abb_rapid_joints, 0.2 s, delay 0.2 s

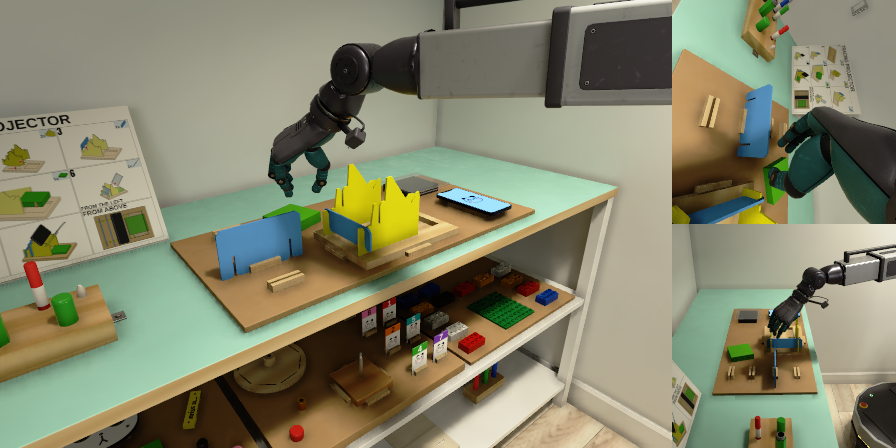R joints 3 86 127 2 -46 -43, 777 -42 911, 17 -39 -90, 86 50 -6, 32, tips 15 24 122, 21 71 123, 4 71 123, -13 72 119, -27 73 108. Torso joints 642. Base. Camera 351 541 1147, 48 -78 -39, -86 -51 -3
MoveAbsJ [3.0,86.5,126.9,1.9,-45.7,-43.2], vmax, fine, tool0;
g_MoveTo 31.6;
Set_thumb [14.7,24.1,121.9];
Set_index [20.7,70.9,123.0];
Set_middle [4.5,70.5,122.9];
Set_ring [-12.9,72.0,119.0];
Set_little [-27.3,73.4,107.8];
Set_torso [642.0];
Set_base [0.0,0.0,0.0];

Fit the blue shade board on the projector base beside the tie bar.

MoveAbsJ [-3.0,85.8,149.8,-21.6,-47.7,-10.1], vmax, fine, tool0;
g_MoveTo 31.8;
Set_thumb [14.8,23.9,121.9];
Set_index [21.5,70.7,123.0];
Set_little [-27.0,73.3,107.8];
